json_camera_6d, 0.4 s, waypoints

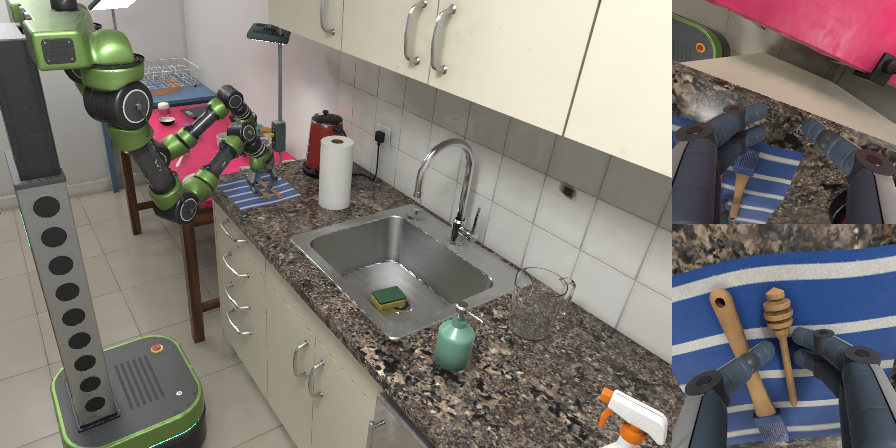R -262 -120 1889, -5 87 49, -86 21 -47, 16, tips 0 -17 146, 12 16 147, -12 16 147. L -345 -284 2060, -5 87 49, 66 -34 67, 32, tips 0 25 145, 12 -24 147, -12 -24 146. Base. Camera 1774, 5 -87 -50
{"right": {"position": [-0.262, -0.120, 1.889], "rotation": [0.513, 0.443, -0.735, -0.857, 0.214, -0.469], "gripper": 0.016, "thumb": [0.000, -0.017, 0.146], "index": [0.012, 0.016, 0.147], "middle": [-0.012, 0.016, 0.147]}, "left": {"position": [-0.345, -0.284, 2.060], "rotation": [-0.753, -0.359, 0.551, 0.655, -0.341, 0.674], "gripper": 0.032, "thumb": [0.000, 0.025, 0.145], "index": [0.012, -0.024, 0.147], "middle": [-0.012, -0.024, 0.146]}, "base": [0.000, 0.000, 0.000]}

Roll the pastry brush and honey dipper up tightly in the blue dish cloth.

{"right": {"position": [-0.260, -0.133, 1.882], "rotation": [0.513, 0.443, -0.735, -0.857, 0.214, -0.469], "gripper": 0.032, "thumb": [0.000, -0.025, 0.145], "index": [0.012, 0.024, 0.146], "middle": [-0.012, 0.024, 0.146]}, "left": {"position": [-0.334, -0.278, 2.055], "rotation": [-0.736, -0.370, 0.567, 0.675, -0.338, 0.656], "gripper": 0.032, "thumb": [0.000, 0.025, 0.145], "index": [0.012, -0.023, 0.146], "middle": [-0.012, -0.024, 0.146]}, "base": [0.000, 0.000, 0.000]}
